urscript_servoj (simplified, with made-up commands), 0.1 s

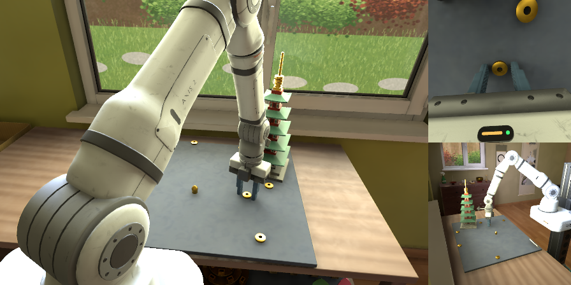R joints 25 48 110 0 23 0, 509 -213 26, 0 0 -100, -43 -90 0, 38. Torso joints 486. Base. Camera -159 -167 600, 86 7 -51, 10 -99 2
servoj([0.4429, 0.8346, 1.9153, -0.0029, 0.3944, 0.0059])
rq_move(166)
set_torso([0.486])
set_base([0.000, 0.000, 0.0000])

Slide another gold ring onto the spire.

rq_move(203)
